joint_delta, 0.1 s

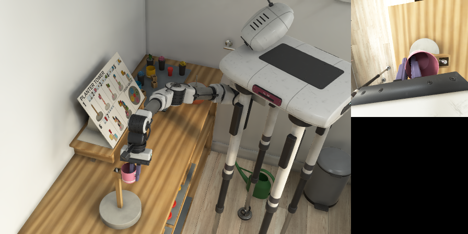R joints -63 104 -79 55 -83 88 -5, 186 701 1040, -18 26 -95, 82 58 0, 10. Torso joints 575. Base. Camera -568 1269 2164, 53 -54 -66, -69 -72 4

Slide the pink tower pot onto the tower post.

R504492496507497495504490
